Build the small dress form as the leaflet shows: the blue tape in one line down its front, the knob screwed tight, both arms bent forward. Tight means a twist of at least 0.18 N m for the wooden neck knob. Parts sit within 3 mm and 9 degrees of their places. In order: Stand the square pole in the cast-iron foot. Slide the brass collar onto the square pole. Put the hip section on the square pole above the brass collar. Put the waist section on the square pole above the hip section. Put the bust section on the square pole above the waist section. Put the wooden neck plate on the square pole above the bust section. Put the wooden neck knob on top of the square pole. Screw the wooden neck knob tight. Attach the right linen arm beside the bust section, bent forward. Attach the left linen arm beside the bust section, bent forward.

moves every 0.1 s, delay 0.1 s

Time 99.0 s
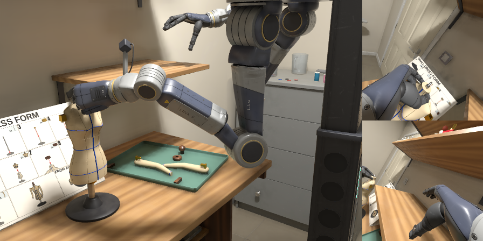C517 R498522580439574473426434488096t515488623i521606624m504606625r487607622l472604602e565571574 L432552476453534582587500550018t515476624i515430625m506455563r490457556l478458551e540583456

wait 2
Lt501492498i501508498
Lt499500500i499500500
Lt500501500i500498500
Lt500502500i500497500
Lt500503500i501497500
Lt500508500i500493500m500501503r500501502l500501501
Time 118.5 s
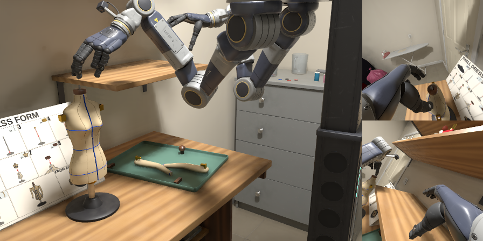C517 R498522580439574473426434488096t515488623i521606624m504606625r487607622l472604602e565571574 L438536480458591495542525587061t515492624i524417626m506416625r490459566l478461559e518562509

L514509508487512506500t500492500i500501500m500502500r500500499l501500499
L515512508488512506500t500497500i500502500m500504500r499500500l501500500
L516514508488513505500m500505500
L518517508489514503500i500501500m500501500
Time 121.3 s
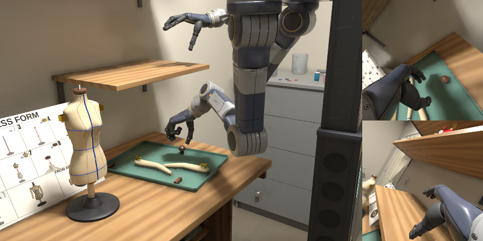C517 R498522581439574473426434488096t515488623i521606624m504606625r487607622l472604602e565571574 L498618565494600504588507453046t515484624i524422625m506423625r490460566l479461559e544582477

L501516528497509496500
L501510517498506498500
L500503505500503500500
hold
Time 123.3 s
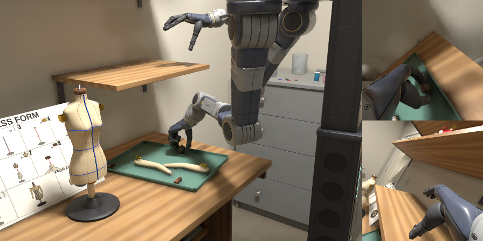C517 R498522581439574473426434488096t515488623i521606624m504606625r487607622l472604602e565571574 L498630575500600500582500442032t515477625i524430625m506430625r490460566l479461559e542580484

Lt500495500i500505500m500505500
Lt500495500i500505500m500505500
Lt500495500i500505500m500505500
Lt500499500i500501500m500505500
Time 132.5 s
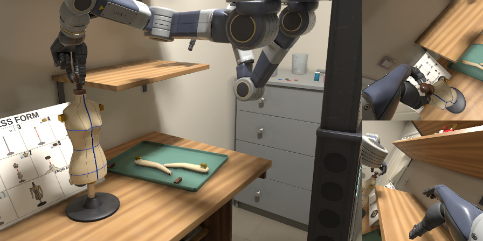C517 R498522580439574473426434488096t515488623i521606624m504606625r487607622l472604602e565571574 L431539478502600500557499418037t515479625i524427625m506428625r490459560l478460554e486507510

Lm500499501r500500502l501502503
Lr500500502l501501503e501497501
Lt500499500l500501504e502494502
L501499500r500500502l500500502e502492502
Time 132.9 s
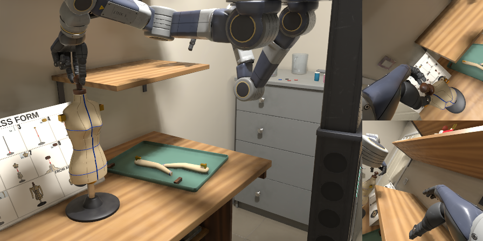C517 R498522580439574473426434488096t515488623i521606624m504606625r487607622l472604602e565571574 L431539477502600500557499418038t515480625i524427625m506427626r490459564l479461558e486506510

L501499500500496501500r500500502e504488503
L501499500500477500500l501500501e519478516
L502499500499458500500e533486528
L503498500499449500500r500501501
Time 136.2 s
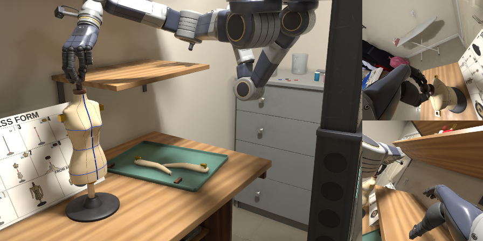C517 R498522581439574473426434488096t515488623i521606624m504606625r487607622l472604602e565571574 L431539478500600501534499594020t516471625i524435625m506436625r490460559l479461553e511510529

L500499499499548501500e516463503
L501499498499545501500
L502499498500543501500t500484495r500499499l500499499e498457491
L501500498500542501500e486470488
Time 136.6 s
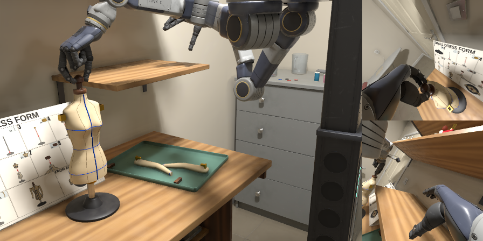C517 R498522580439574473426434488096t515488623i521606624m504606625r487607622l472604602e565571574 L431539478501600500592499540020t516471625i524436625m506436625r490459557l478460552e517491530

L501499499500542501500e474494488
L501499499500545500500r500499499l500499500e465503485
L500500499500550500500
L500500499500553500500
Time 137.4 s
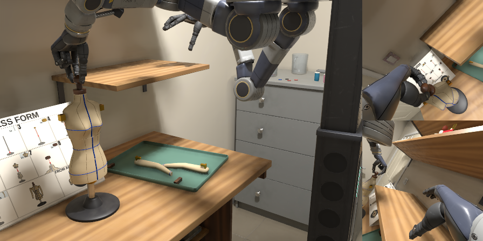C517 R498522580439574473426434488096t515488623i521606624m504606625r487607622l472604602e565571574 L430539478499600500559500419020t516471624i524436625m506436625r490458556l478458551e492485511

L503499501t500499500i500501500m500501500
Lt500501500i500499500m500499500
Lt500502500i500497500m500497500
Lt500503500i500496500m500496500
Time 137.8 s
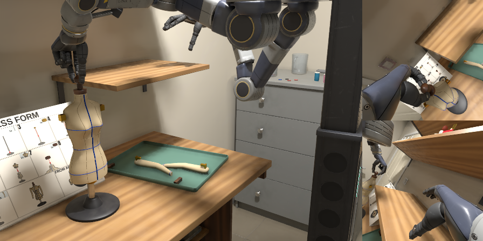C517 R498522580439574473426434488096t515488623i521606624m504606625r487607622l472604602e565571574 L431539478500600500557500418023t516473625i524434626m506435626r490458556l478458551e492485511

Lt500507500i500493500m500492500r500501502l500501501
Lt499506500r500501504l501502503
Ll501502506
Li499499500r500501507l500501504
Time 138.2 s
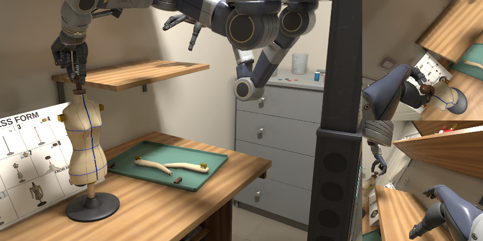C517 R498522580439574473426434488096t515488623i521606624m504606625r487607622l472604602e565571574 L430539478500600500557500418036t516479625i524428626m506428626r490459559l478460553e492485511

Lr500501505l500500502
Lr500501504l500500502
Lr500500502
hold
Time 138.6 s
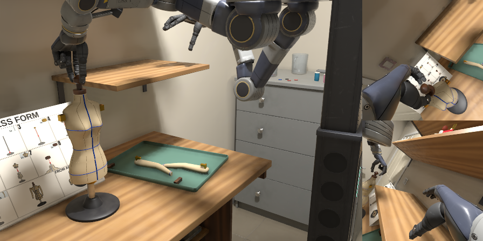C517 R498522580439574473426434488096t515488623i521606624m504606625r487607622l472604602e565571574 L431539478500600500557500418038t515480625i523427626m506427626r490460565l478460557e492485511

Ll500500502
L501499500500490500500t500499500r500500501
L501500500500469500500e522501520
L502500500500453500500l501501501
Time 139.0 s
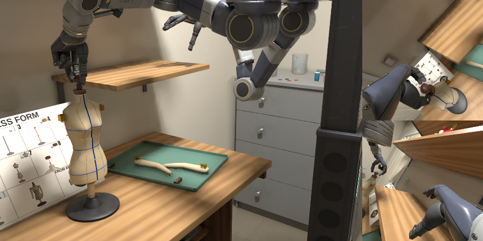C517 R498522580439574473426434488096t515488623i521606624m504606625r487607622l472604602e565571574 L430539478500600500573500432037t515479625i523427626m506427626r490460566l478460559e496485515

L503498500500447500500e540514533
L502498500499448500500
L501499500499451500500
L500500500499453501500e529530519
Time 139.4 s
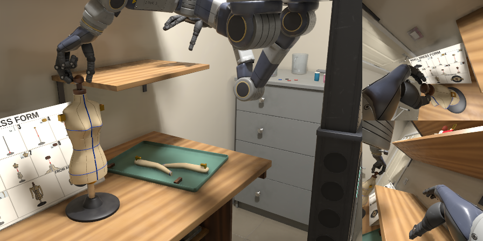C517 R499522581439574473426434488096t515488623i521606624m504606625r487607622l472604602e565571574 L431539478501600500600499503037t515479625i523427626m506427626r490460566l479461560e511494528

L500500499499454501500
L500499499500455500500
L500499499500454500500e495537500
L500500500500451500500
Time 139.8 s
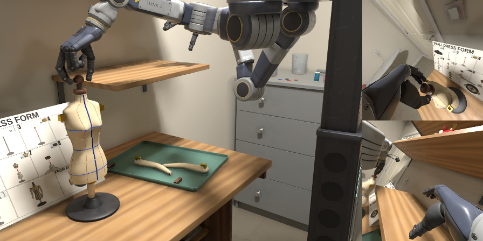C517 R498522580439574473426434488096t515488623i521606624m504606625r487607622l472604602e565571574 L431539478500600500575499566037t515479625i523427626m506427626r490460566l479461560e516508532

L501500499500448500500
L501500499500447500500e470507486
L501500498500447500500
L500500498501447500500
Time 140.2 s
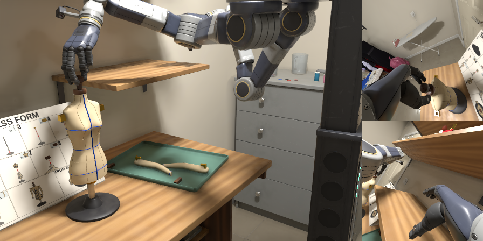C517 R498522581439574473426434488096t515488623i521606624m504606625r487607622l472604602e565571574 L431539478500600499505501600037t515479625i523427626m506427626r490460566l479461560e504514526

L501499498501460500500e467488479
L501499498501482499500
L502499499
Lt500498500i500502500m500502500
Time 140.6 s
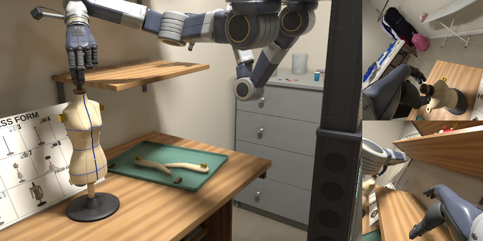C517 R498522580439574473426434488096t515488623i521606624m504606625r487607622l472604602e565571574 L430539478500600500469501595037t515479625i523427626m506427626r490460566l479461560e496511520

Lt500494500i500506500m500506500
Le500496500
L500500500t500494500i500506500m500506500
Lt499494500i500506500m500506500
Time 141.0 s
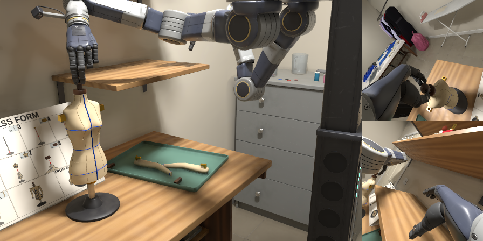C517 R498522580439574473426434488096t515488623i521606624m504606625r487607622l472604602e565571574 L431539478500600500470500595025t516473625i523433626m506433626r490460566l479461560e496510520

Lt499495500i500506500m500506500
Lt500499499i500502499m500502499
Lt501493498i500503499m500503498r500500499l500500499
Lt501486496i499505498m500505497r500500497l500500497
Lt501483495i499507498m500507497l501500497
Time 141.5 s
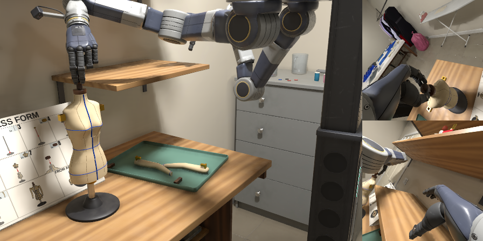C517 R498522580439574473426434488096t515488623i521606624m504606625r487607622l472604602e565571574 L431539478500600500470500595021t515472625i524435626m506436625r490460565l479461559e496510520

Li499508498r500500497
Lr500500497l501499497e499496500
hold
Lr500500497e501494500
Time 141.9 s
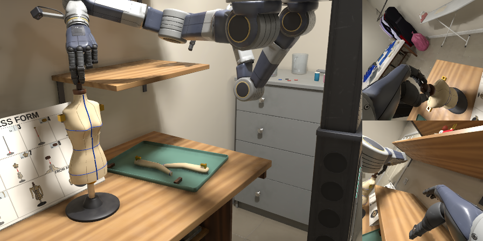C517 R498522580439574473426434488096t515488623i521606624m504606625r487607622l472604602e565571574 L431539478500600500470500595020t515471624i524435626m507436625r491460561l480460555e497509520

Lt501485496r499500497l500500498
hold
Lr500499497l500500498
hold
hold
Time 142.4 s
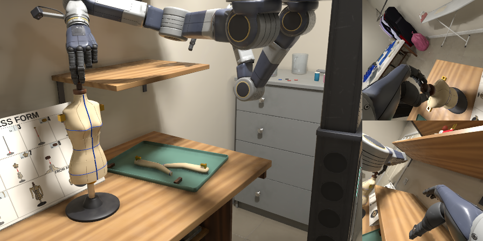C517 R498522580439574473426434488096t515488623i521606624m504606625r487607622l472604602e565571574 L431539478500600500470500595020t515471624i524435626m507436625r490460558l479460553e497508521

L501499499500522500500r499499499l500499499
L501499499500545500500e537507523
L503499500500553501500
L503499500500553501500t502485496i498509498r500499499l500499499
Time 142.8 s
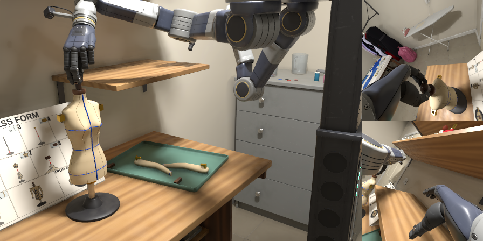C517 R498522580439574473426434488096t515488623i521606624m504606625r487607622l472604602e565571574 L431539478500600501522499597020t516471624i524435626m507436625r490459557l479459552e509509528

L501499500499552500500e529486512
L500499499499550500500e523467507
L501499498500547501500
L502499498500544501500e504457494
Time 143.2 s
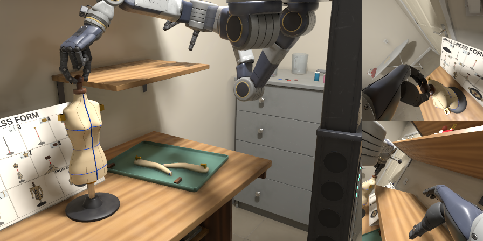C517 R498522580439574473426434488096t515488623i521606624m504606625r487607622l472604602e565571574 L431539478501600500583499556020t516471625i524435626m507436625r490458556l478458551e518498532

L501499499500543501500e492464489
L501499499500543500500e479486489
L501499499500543500500e470501488
L500500499500546500500
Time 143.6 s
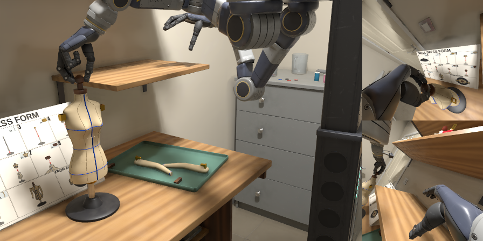C517 R498522580438574473426434488096t515488623i521606624m504606625r487607622l472604602e565571574 L431539478501600500600499494020t516471625i524435626m507436625r490458556l478458551e511489527

L501500499500551500500
L501499499501554500500t500485495i499509497r500499500
L501499498501553500500e460489464
L502499498501535500500
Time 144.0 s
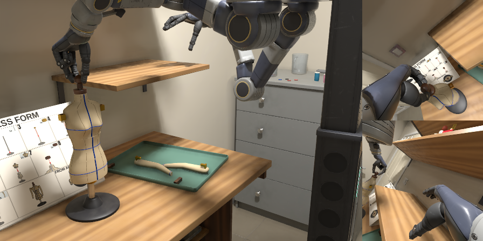C517 R498522580439574473426434488096t515488623i521606624m504606625r487607622l472604602e565571574 L430539478500600499567500426020t516471624i524436626m507436625r490457556l478458551e494483513

L502499499501514500500t500487497i499507498m499505499
Lt500495499i499503499m500502499
Lt500501500i500499500m500499500
Lt500502500i500498500m501498500
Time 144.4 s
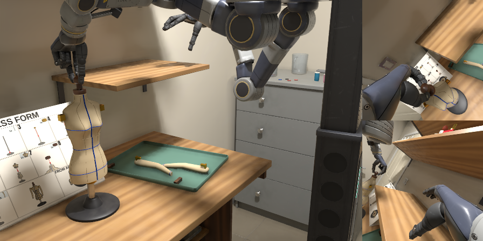C517 R498522580439574473426434488096t515488623i521606624m504606625r487607622l472604602e565571574 L430539478500600500557500418022t516472625i524435626m506436625r490457556l478458551e492483510

Lt500503500i500497500m500497500
Lt500504500i500496500m500496500
Lt500506500i500493500m500493500r500502503l500501503
Lm500494500r500503504
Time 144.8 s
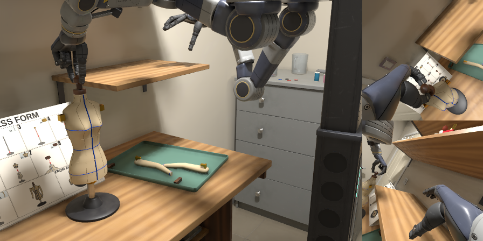C517 R498522580439574473426434488096t515488623i521606624m504606625r487607622l472604602e565571574 L430539478500600500557500418031t516477625i524430626m507431625r490458557l478459551e492483510

L502499500t499503500i500497500r500502506l501502506
hold
Lt499500500l500500503
Lr500500502l500500502
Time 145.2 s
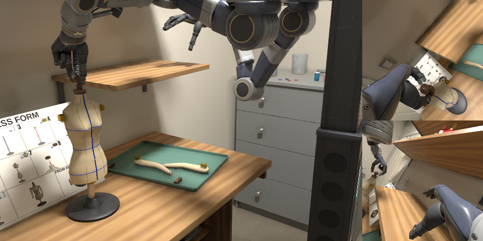C517 R498522580439574473426434488096t515488623i521606624m504606625r487607622l472604602e565571574 L431539478500600500557500418037t515480625i524427626m507427625r490460563l478460557e492483510

Lr500500502l500500502
Lr500500502
L501499500500499500500r500500502
L501499500500482500500r500500502l500500501
L501500499499460500500e528505527
L503500500499449500500
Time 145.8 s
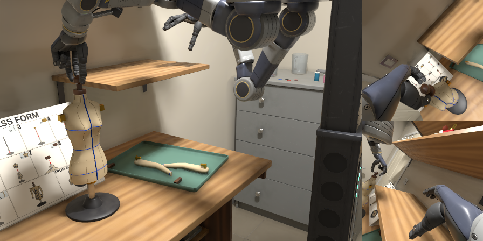C517 R498522580439574473426434488096t515488623i521606624m504606625r487607622l472604602e565571574 L430539478501600500572500431037t515480625i524427626m507427625r490460566l478461559e498484516

L503498501500447500500e541518533
L502498500500450501500
L500499499499454501500e532528523
L499500499499455500500
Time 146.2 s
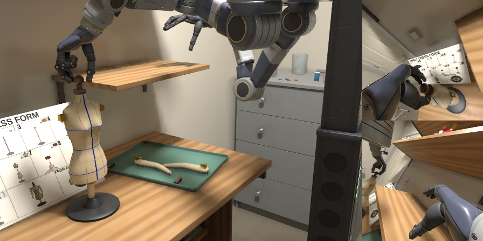C517 R499522581438574473426434488096t515488623i521606624m504606625r487607622l472604602e565571574 L431539478500600501600500501037t515480625i524427626m507427625r490460566l478461560e513493529

L500500499499455500500
L500499499499455500500
L500499500500453500500
L501500500500450501500
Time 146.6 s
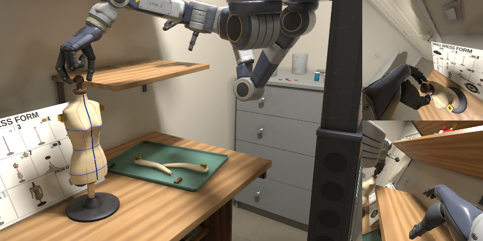C517 R498522580439574473426434488096t515488623i521606624m504606625r487607622l472604602e565571574 L431539478501600500577500564037t515480625i524427626m507427625r490460566l478461560e516508532

L501500499500448501500
L500500498501447500500
L500500498501447500500e459494479
L501500498501449500500
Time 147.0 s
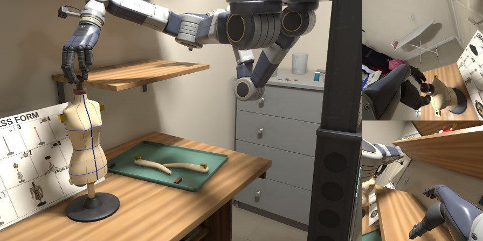C517 R498522581438574473426434488096t515488623i521606624m504606625r487607622l472604602e565571574 L431539478500600499509501600037t515480625i524427626m507427625r490460566l478461560e503513525

L501499498501467500500
L501499498501488499500
hold
Lt500496500i500505500m500504500
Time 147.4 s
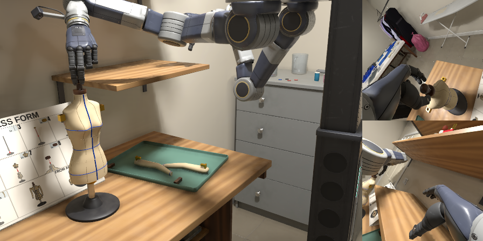C517 R498522580439574473426434488096t515488623i521606624m504606625r487607622l472604602e565571574 L430539478500600499470501595037t515480625i524427626m507427625r490460566l478461560e496511520

Lt500494500i500506500m500505500
Li500506500m500505500
Lt500495500i500507500m500505500
Lt500495500i500506500m500505500
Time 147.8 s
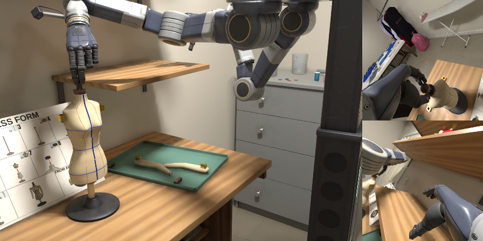C517 R498522580439574473426434488096t515488623i521606624m504606625r487607622l472604602e565571574 L431539478500600500470500595027t515474625i524433626m507432625r490460566l478461560e496511520

Lt500495500i500507500m500505500
Lt500500499i500501500m500506500
Lt500496499i499504499m500502499
Lt501489497i499506498m499503498r500500498l501500498
Lt501483496i499508497m499504497r500500497
